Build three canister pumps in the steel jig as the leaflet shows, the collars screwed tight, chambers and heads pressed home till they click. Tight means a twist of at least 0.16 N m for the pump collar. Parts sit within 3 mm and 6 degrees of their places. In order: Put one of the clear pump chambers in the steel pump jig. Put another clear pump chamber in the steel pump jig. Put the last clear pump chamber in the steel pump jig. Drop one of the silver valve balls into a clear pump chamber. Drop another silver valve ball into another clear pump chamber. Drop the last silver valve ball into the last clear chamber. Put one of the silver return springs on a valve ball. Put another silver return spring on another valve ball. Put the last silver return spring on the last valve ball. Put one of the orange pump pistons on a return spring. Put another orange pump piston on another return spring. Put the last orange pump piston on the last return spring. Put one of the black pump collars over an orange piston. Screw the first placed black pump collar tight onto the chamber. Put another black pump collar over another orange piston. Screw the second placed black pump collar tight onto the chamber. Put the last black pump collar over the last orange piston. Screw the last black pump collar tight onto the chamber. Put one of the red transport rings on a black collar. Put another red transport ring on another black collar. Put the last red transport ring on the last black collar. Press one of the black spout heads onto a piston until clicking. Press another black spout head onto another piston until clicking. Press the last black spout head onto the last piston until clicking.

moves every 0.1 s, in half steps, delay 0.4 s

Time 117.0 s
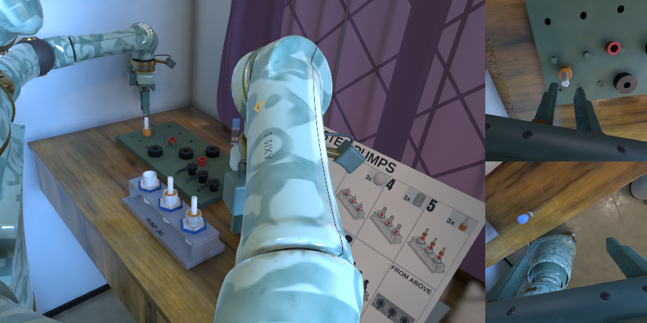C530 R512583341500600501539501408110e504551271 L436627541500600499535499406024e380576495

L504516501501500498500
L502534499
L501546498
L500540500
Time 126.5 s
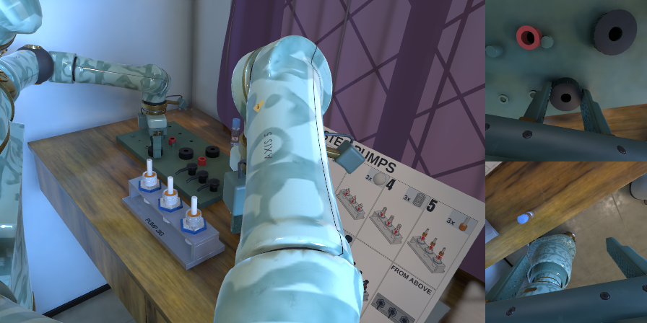C530 R512583341500600501539501408110e504551271 L448646512500600500534500406041e379581494

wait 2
L498484499
L498470499
L500454500
L502442494
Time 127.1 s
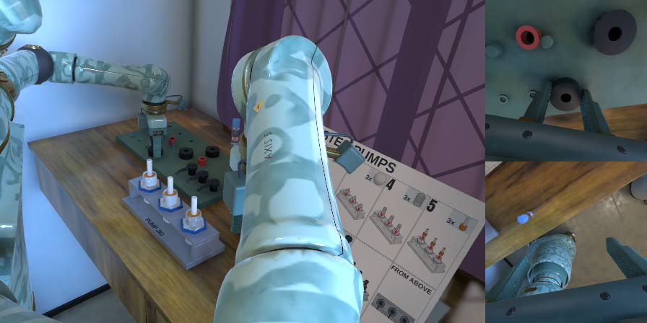C530 R512583341500600501539501408110e504551271 L449646512500600500534500406041e379581494

L510432467500502500500
L519426435500506500500
L528430404500512500500
L535438387500516500500
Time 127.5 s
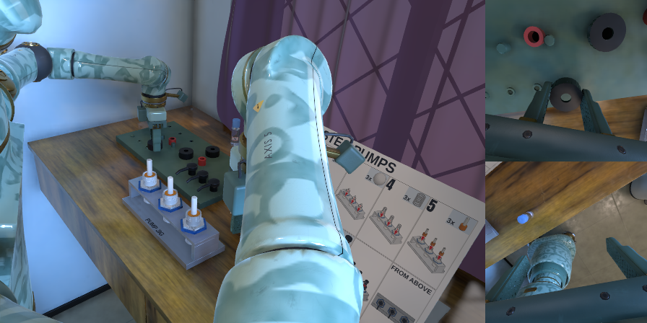C530 R512583341500600501539500408110e504551271 L449638512500600500534500406041e378578495

L539444382499516502500
L541446381499516502500
L544448379498516501500
L546454380498516501500
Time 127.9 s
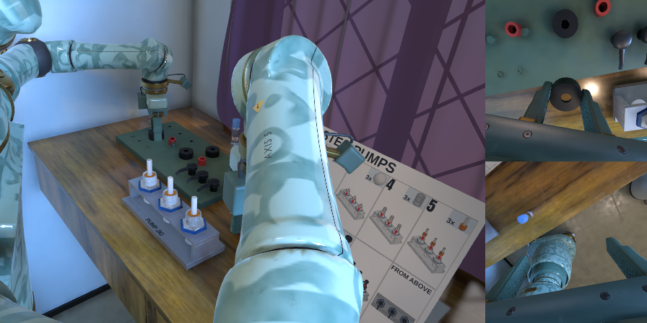C530 R512583341500600501539500408110e504551271 L453625497501600501529501404041e380577495

L549462377498516499500
L553474376500516500500
L556484375500518500500
L559492378498516499500
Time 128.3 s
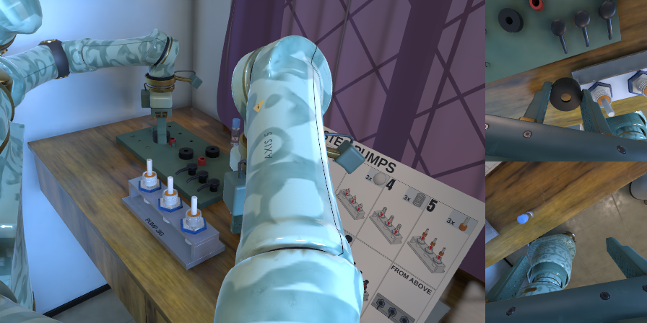C530 R512583341500600501539500408110e504551271 L462613470500600501517501401041e397576495

L561498378498516499500e619500450
L562502381498518499500e616506440
L559516390498516499500e602516436
L549528410498512499500e578526442
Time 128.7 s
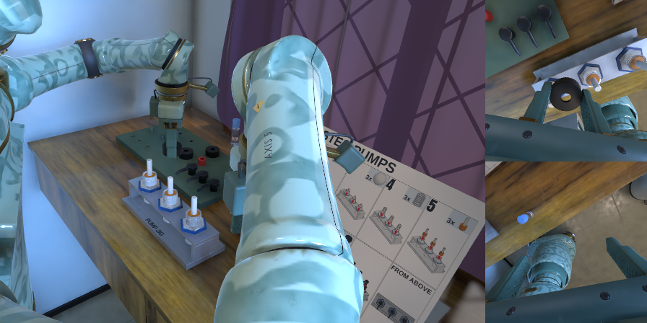C530 R512583341500600501539500408110e504551271 L473610444500600501505501400041e420573490

L529532444
L511524478499502498500
hold
hold
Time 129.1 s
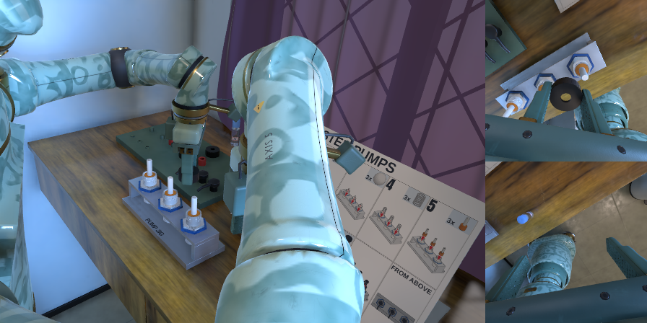C530 R512583340500600501539500408110e504551271 L484612424499600501495501400041e438573480

L500500500
hold
hold
L498504499
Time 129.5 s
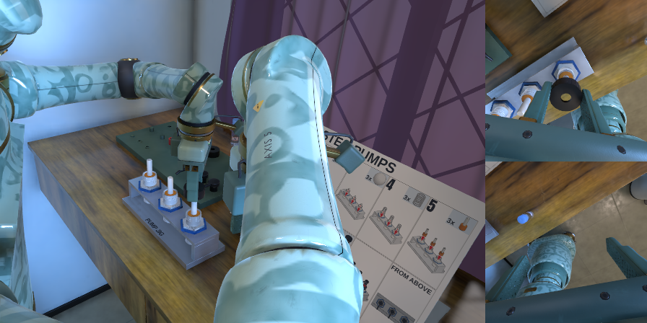C530 R512583341500600501539500408110e504551271 L486616420500600500493500400041e443578475

L498508499
L498512499
L498512501
L498512501
L498510499
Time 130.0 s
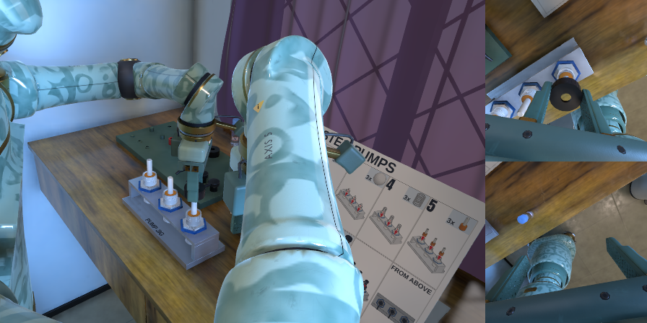C530 R512583340500600501539501408110e504551271 L486616420500600500493500400041e443579475

L498510499
L498510499
L500510500
L500510500
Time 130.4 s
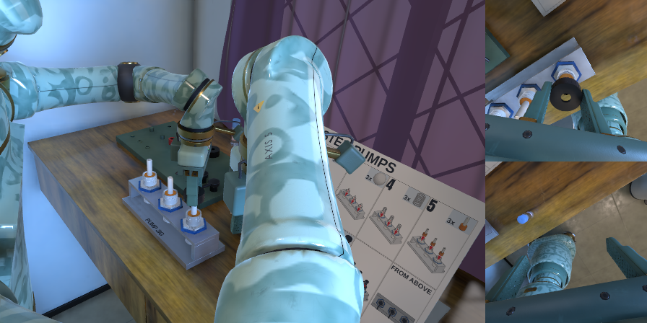C530 R512583341500600501539501408110e504551271 L486619420500600500493500400041e442580475

L498512499
L498512499
L500510500
L500510500
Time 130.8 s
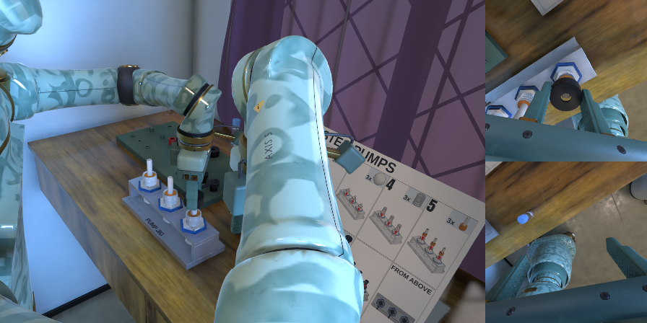C530 R512583341500600501539501408110e504551271 L486621420500600500493500400041e442582475

L498510499
L498512499
L498510499
L500510500
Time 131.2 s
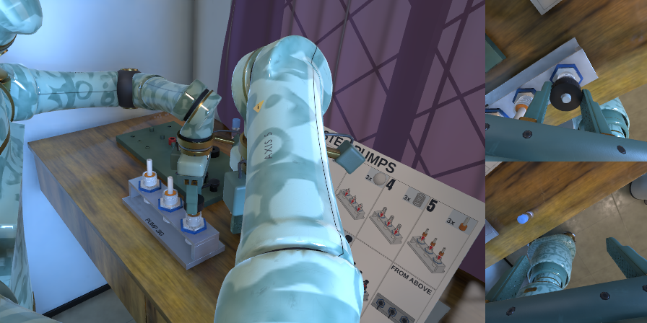C530 R512583341500600501539501408110e504551271 L486624420500600500493500400041e442584475

L498508499
hold
hold
L500500500
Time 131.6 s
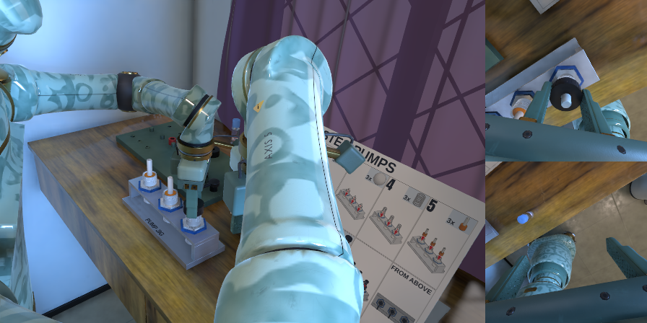C530 R512583341500600501539501408110e504551271 L486626420500600500493500400041e441586475

hold
L500498500500500500510
L500498500500500500509
hold
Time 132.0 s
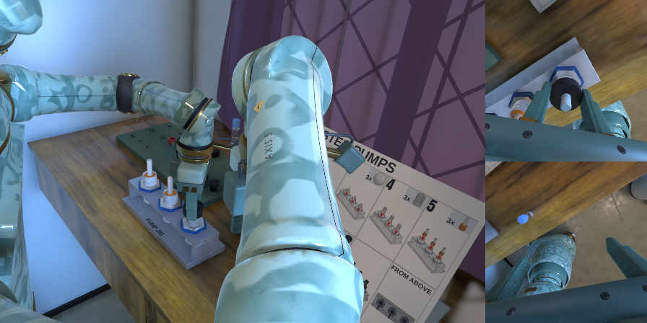C530 R512583341500600501539501408110e504551271 L486627420500600500493500400041e441587475

hold
L498498499500484500500
L498498499500448500500
L498498499500418500500
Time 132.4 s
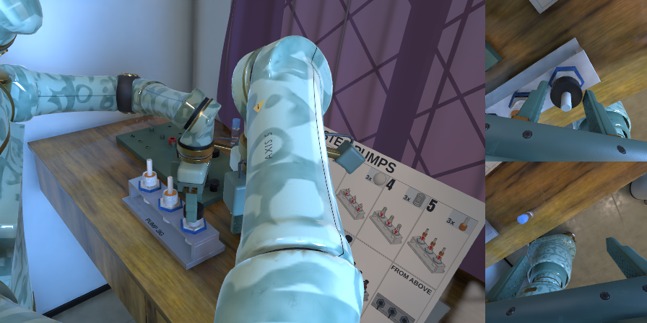C530 R512583341500600501539501408110e504551271 L486627420500600500493500400050e441587475

L498500499500406500500
L498500499500406500500
L500498500500406500500
L500498500500422500485
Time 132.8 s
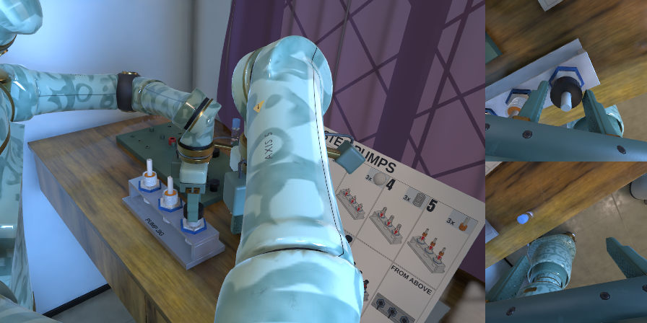C530 R512583341500600501539501408110e504551271 L486627420500600500517500401050e441583475

L498498499500458500500
L498498499500488500500
L498500499
L498502499
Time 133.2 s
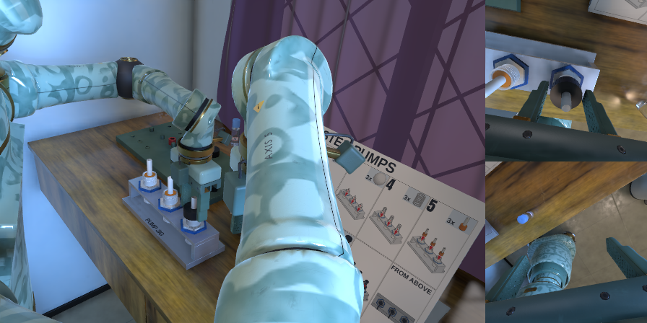C530 R512583341500600501539500408110e504551271 L486628420500600501569501428050e442577476

L498504499
L498506499
hold
hold
hold
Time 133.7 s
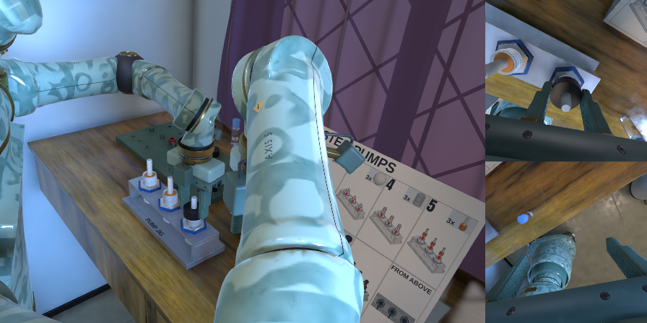C530 R512583340500600501539501408110e504551271 L486628420500600501581501442040e442575476

L498506499500520500500
L498506499500560500500
L500506500500594500500
L500506500500608500500
L498504499500612500500
L498504499500612500500
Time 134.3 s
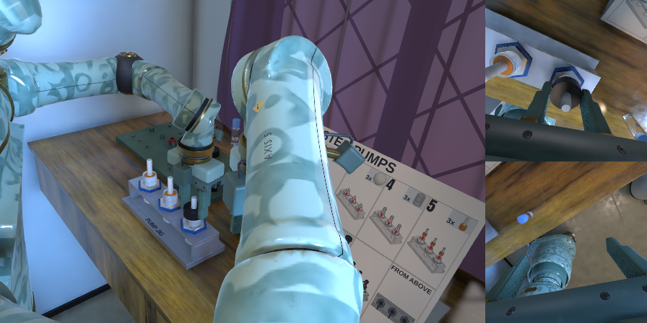C530 R512583340500600501539501408110e504551271 L486628420500600501575500434040e442575476

L498506499500610500500
L500506500500610500500
L500506500500612500500
L500504500500612500500
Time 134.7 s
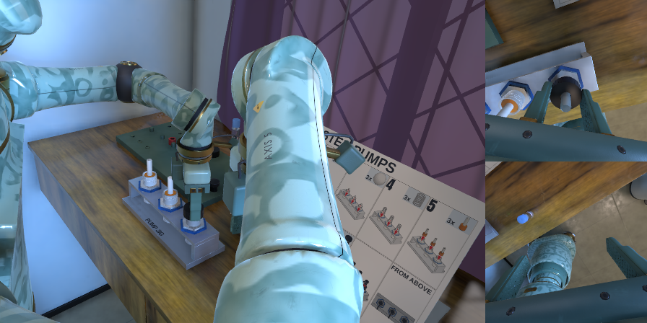C530 R512583340500600501539501408110e504551271 L486628420501600500509500400040e441580476

L500504500500610500500
L500504500502610501500
L499506502500610500500
L499506502500612500500
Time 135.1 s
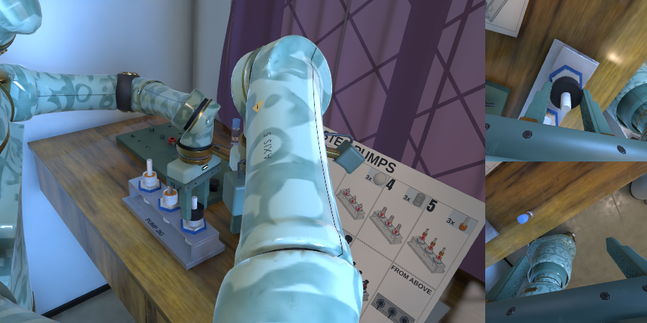C530 R512583340500600501539501408110e504551271 L486628420500600500429500430040e441587475

L499506502501612498500
L500504500501610498500
L500504500500610500500
L500504500500612500500
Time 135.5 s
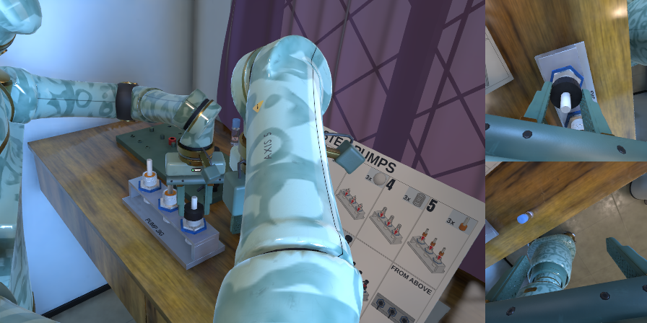C530 R512583340500600501539501408110e504551271 L486628419500600499400500491040e441591473

L500506500500612500500
L500506500500612500500
L499504502500610500500
L500504500500610500500
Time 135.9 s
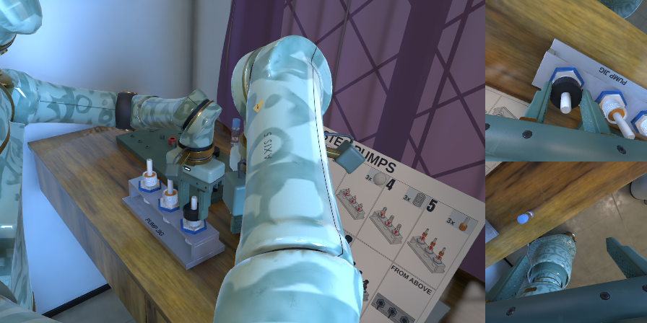C530 R512583341500600501539501408110e504551271 L486628420499600500429500571040e441598470

L500504500500610500500
L498504501498610499500
L498506501498612499500
L498506499500612500500
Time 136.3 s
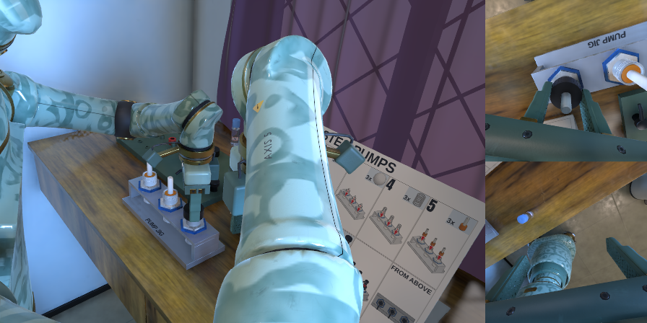C530 R512583340500600501539501408110e504551271 L486628420499600500491500600040e441601468

L498504499500592500500
L498504499500550500500
hold
hold
